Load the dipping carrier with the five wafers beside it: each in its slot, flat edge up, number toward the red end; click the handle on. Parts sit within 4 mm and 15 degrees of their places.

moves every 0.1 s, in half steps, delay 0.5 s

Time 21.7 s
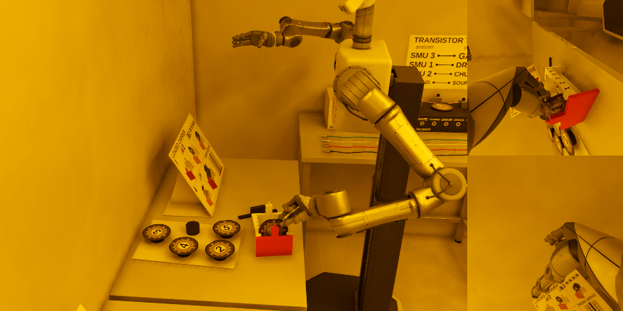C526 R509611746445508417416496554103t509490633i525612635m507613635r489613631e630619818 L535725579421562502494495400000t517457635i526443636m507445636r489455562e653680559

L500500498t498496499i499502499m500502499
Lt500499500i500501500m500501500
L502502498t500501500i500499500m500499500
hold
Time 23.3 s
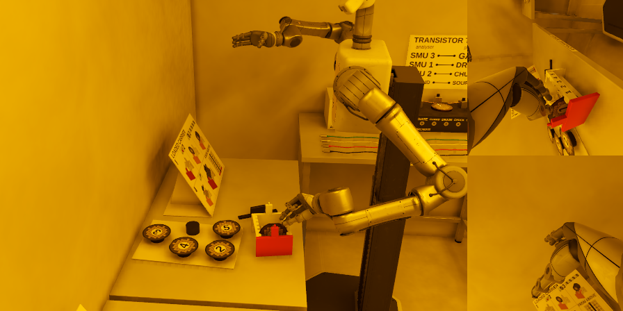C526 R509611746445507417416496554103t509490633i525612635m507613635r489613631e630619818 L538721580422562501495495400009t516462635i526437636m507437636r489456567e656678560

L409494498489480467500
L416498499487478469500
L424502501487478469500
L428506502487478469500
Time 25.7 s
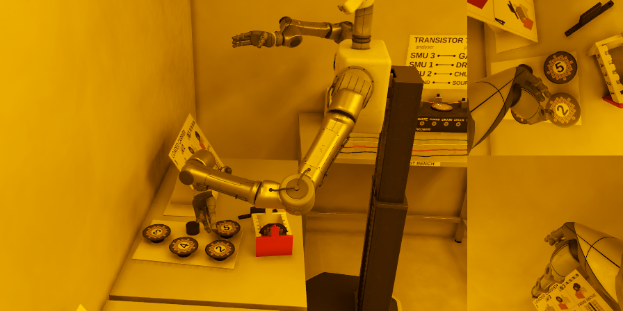C526 R509611746445508417416496554103t509490633i525612635m507613635r489613631e631619818 L476729579523580444530440426027t515471635i526427636m507428636r489457571e542677545

L503542494
L507532489
L509520487t501496500i500503500m500503500
L507508487t501492500i500507500m500506500
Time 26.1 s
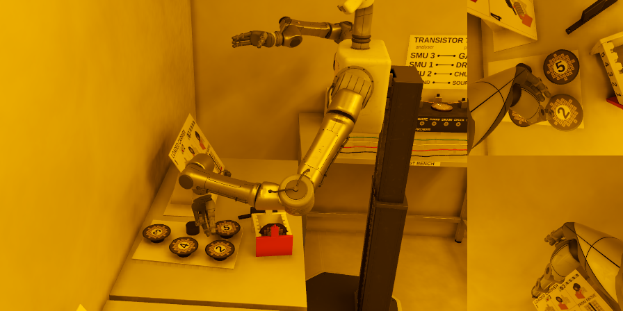C526 R509611746445508417416496554103t509490633i525612635m507613635r489613631e630619818 L475734580523580444530440426027t515471635i526427636m507428636r489457571e542679546

L503502492502500502500
L502500496t501494500i500507500m500506500
Li500507500m500506500
Lt500500499i500507499m500506499
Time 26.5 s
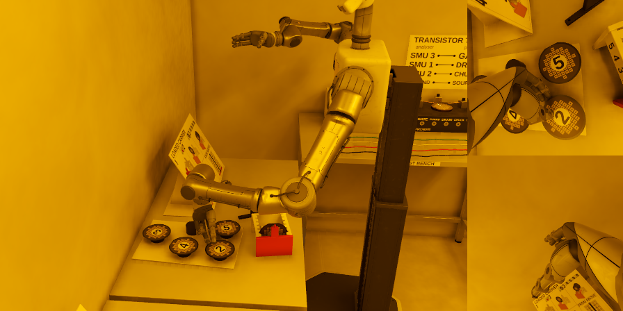C526 R509611746445508417416496554103t509490633i525612635m507613635r489613631e630619818 L476742579523580444530440426027t515471635i526427636m507428636r489457571e543681548

Li500502499m500506499
Lm500506500
hold
Lt500497500i499502500m500500499
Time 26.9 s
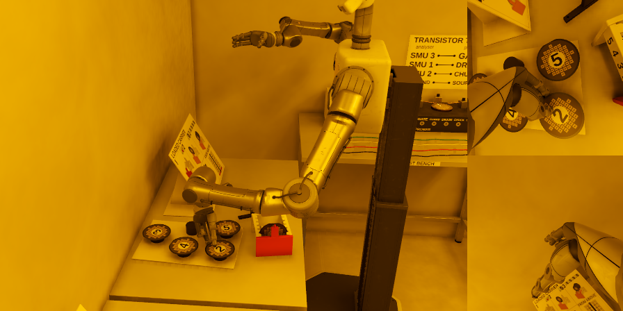C526 R509611746445508417416496554103t509490633i525612635m507613635r489613631e630619818 L476743577523580445530441426012t516464635i526435636m507435636r489457571e545682547

Lt501493498i499505499m500501498r500500498
Lt501492498r500500497
Lt501492498m500503499r500500497
Lt500493499r500500497
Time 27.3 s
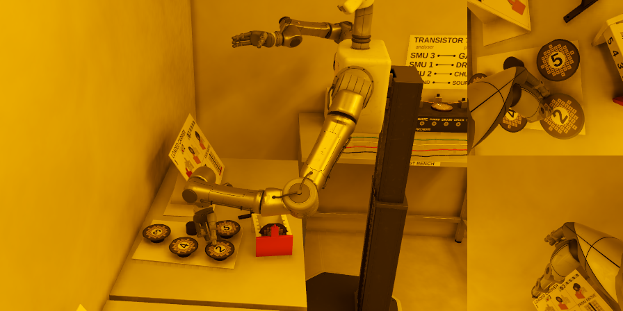C526 R509611746445508417416496554103t509490633i525612635m507613635r489613631e630619818 L476743577523580445530440426009t516465634i526438635m507441635r489457571e545682547

L502498500t500493499r500500497
L502490500t500493498i499504499r500500497
L502478498e498498500
L502452498t500493498r500499497e495490494
L504430500t500494498m499504498e493480487
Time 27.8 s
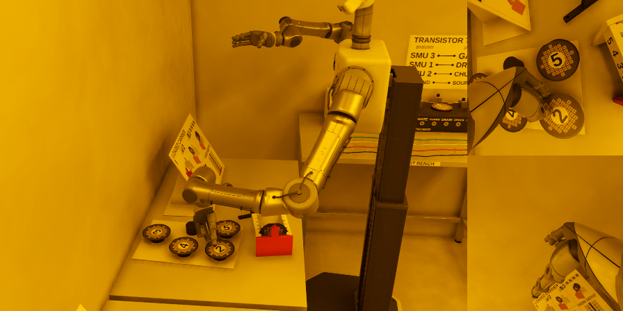C526 R509611746445508417416496554103t509490633i525612635m507613635r489613631e630619818 L476743577523580445530440426006t516463634i526439635m507442635r489457569e545682547

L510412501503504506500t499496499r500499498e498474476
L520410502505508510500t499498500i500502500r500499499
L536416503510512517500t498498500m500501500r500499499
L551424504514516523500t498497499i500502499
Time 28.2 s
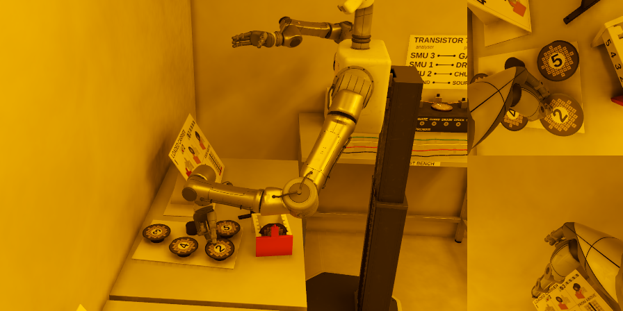C526 R509611746445508417416496554103t509490633i525612635m507613635r489613631e630619818 L476742577523580445530440426004t516462634i526440635m507443635r489457565e545681547

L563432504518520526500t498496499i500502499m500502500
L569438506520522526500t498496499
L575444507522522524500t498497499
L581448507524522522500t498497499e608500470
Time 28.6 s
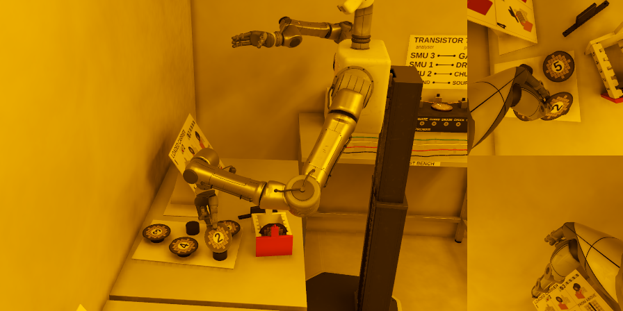C526 R509611746445508417416496554103t509490633i525612635m507613635r489613631e630619818 L478724577518582446531443424000t517458633i525442635m506445634r489455563e546676541

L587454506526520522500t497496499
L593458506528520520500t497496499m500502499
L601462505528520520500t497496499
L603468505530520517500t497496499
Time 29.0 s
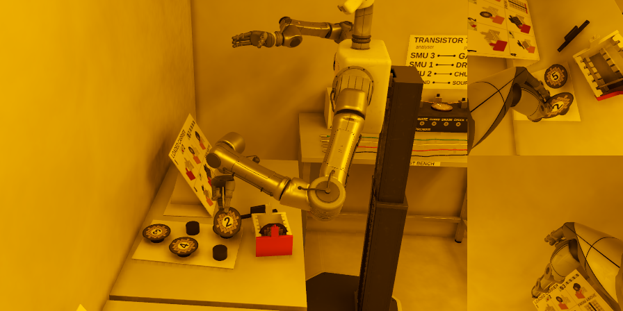C526 R509611746445507416416496554103t509490633i525612635m507613635r489613631e630619818 L487711579497589454529456415000t517458633i525443635m506445634r489455562e562673530

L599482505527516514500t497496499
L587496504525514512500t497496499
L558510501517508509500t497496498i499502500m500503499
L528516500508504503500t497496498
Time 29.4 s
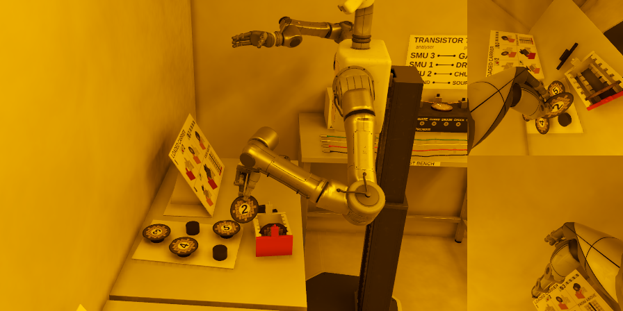C526 R509611746445507416416496554103t509490633i525612635m507613635r489613631e630619818 L506700582474593475519480404000t517458634i526443635m506445635r489455562e587673525

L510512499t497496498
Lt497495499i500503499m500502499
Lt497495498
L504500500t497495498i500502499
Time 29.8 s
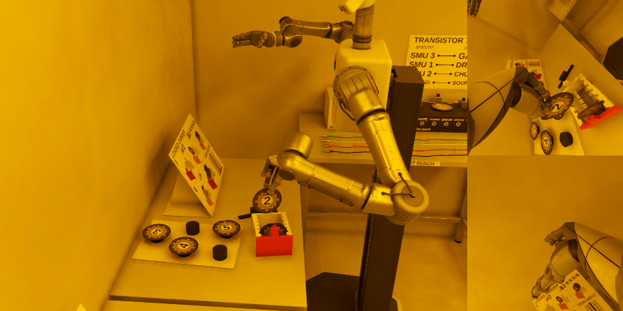C526 R509611746445507417416496554103t509490633i525612635m507613635r489613631e630619818 L526695584461592498508501400000t517458634i526443635m506445635r489455562e617676531

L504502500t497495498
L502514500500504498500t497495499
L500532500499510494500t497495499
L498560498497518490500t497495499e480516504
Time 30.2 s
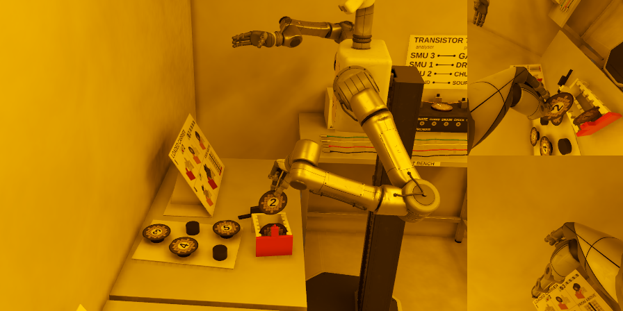C526 R509611746445508417416496554103t509490633i525612635m507613635r489613631e630619818 L529697584460591502506505400000t517459634i525443635m507446635r489455562e623677534

L498580498497520488500t497495498e476520506
L500578498497516492500t497495498
L502568500498508496500t497495498
L504560500t497495498
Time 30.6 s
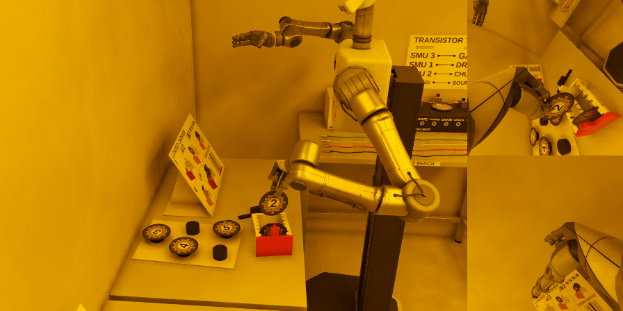C526 R509611746445508417416496554103t509490633i525612635m507613635r489613631e630619818 L529698584460592502506505400000t517459633i526444635m507446635r489455562e623677534

L504552500500500500500t497495499
L502538500t497495499
L502524500t497495499
L502510498t497495498
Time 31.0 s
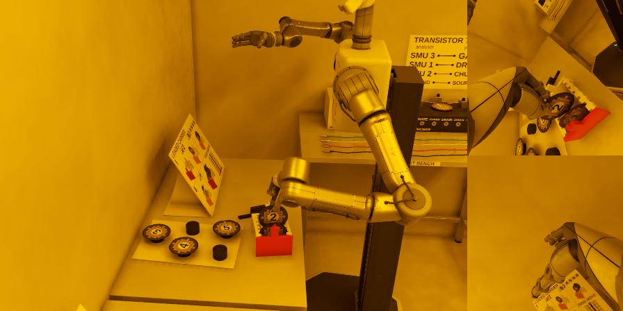C526 R509611746445508417416496554103t509490633i525612635m507613635r489613631e630619818 L529712584467594505494503400000t517458634i526444635m507446635r489455562e619681536

L502502498t497495498
Lt497495498
Lt497495498
Lt498496499m500502500
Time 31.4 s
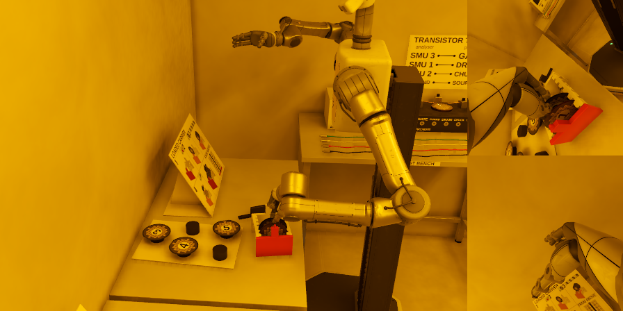C526 R509611746445508417416496554103t509490633i525612635m507613635r489613631e630619818 L529725584468594505491503400000t517458634i526444635m507446635r489455562e621684539

L502502498t499499500i500501500m500501500
Lt500501500i500499500m500499500
hold
L502502500t500501500i500499500
Lt500502500i500499500m500499500
L502500500t499504500i500497500m500497500
L504494500i500498500
L506484499m500499500
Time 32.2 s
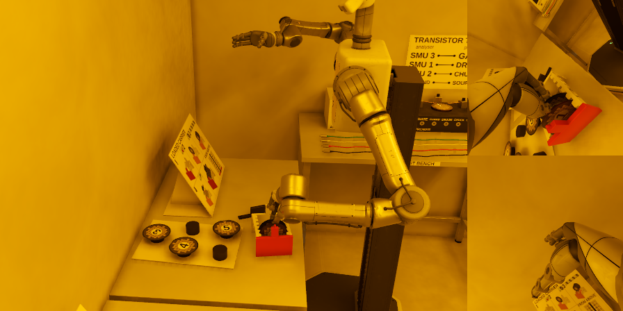C526 R509611746445507417416496554103t509490633i525612635m507613635r489613631e630619818 L529726584468594505492502400000t517458634i526443635m507445635r489455562e621684539

L508462497t499503501
L508440499500502500500i500499500m500498500r500501502
L502432500500506502500t500499500i500498500m500496500r500501505
L492436501498510504500t500499500i500497500m500495500r500501506e472486476
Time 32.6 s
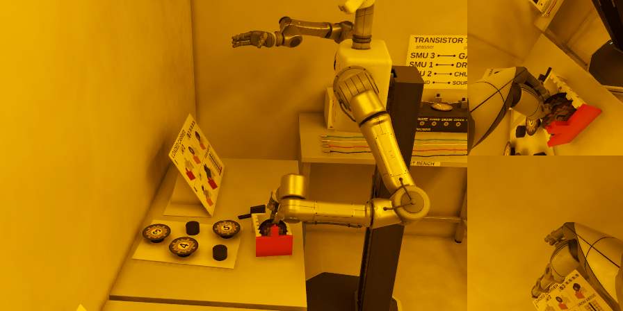C526 R509611746445508417416496554103t509490633i525612635m507613635r489613631e630619818 L529726585468595505491502400002t517459633i526440635m507443635r489455562e621684540

L476456500497518508500t499503500i500494500m500493500r500501506
L462480501495526512500t499505500i500493500m500492500r500501504
L454498500493532517500t499505500
L450506500491534517500r500500501
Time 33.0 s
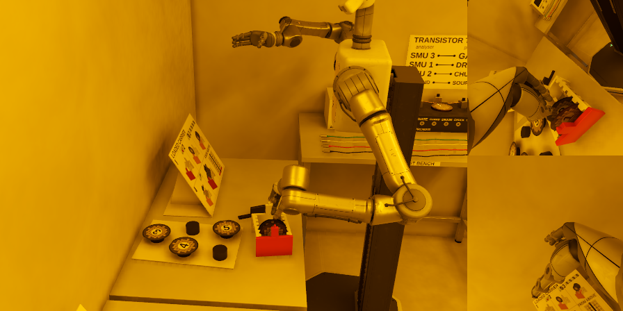C526 R509611746445508417416496554103t509490633i525612635m507613635r489613631e630619818 L530717585468594505490502400007t516463634i526439635m507441635r489455563e621682537

L448510499491534517500r500500501
L448510499492534519500
L448510499490536519500
L448510499489536517500
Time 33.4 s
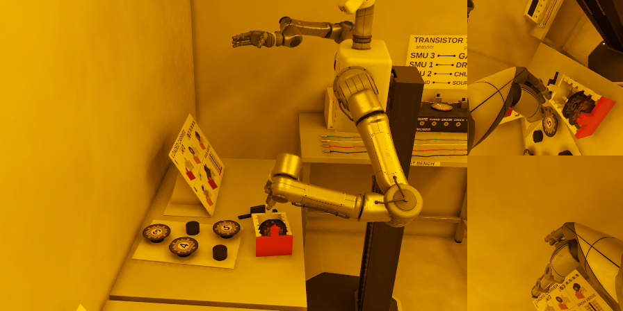C526 R509611746445508417416496554103t509490633i525612635m507613635r489613631e630619818 L524710585462592508476498403017t516466634i526433635m507432635r489457570e612679532

L448508499491534517500
L448508499491534517500
L448510499489534517500e442500505
L447510497490534519500e444500507
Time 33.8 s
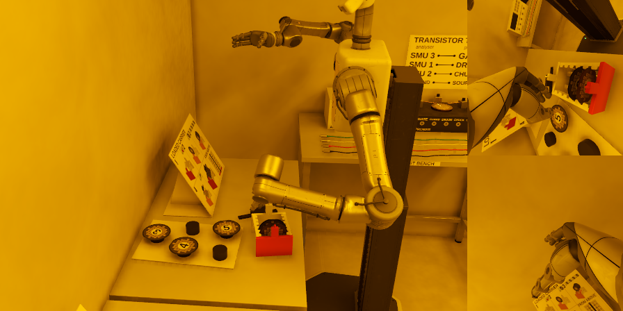C526 R509611746445508417416496554103t509490633i525612635m507613635r489613631e630619818 L512712585453587513453488413020t516468634i526431635m507431635r489457571e598680530

L447508497490534519500e444496507
L447508497489534517500
L447508497489534517500
L445510495489534517500
